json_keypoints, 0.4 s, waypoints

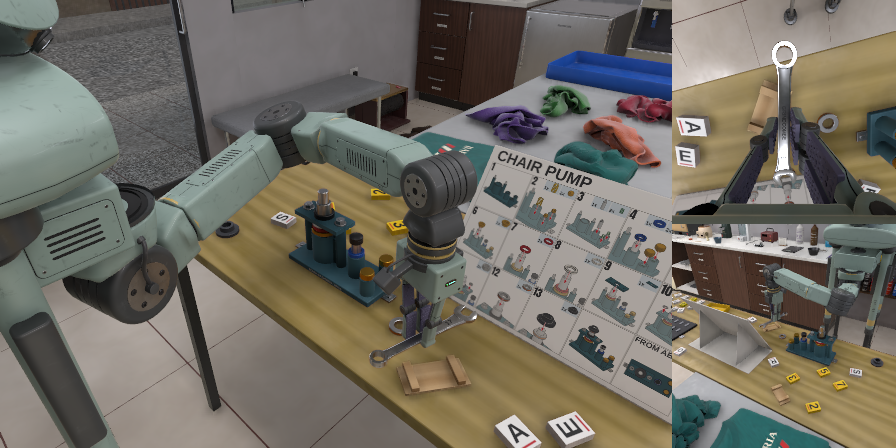R 521 -297 82, 0 0 -100, 24 97 0, 16. Base. Camera 83 -575 598, 58 61 -54, 71 -70 -2
{"arm": {"points": [521.4, -297.1, 201.7, 517.1, -314.1, 81.7, 525.6, -279.3, 81.8]}, "base": [0.0, 0.0, 0.000]}

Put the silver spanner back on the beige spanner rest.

{"arm": {"points": [521.9, -317.4, 181.7, 514.0, -330.3, 61.8, 529.0, -305.5, 61.7]}, "base": [0.1, -0.4, 0.000]}
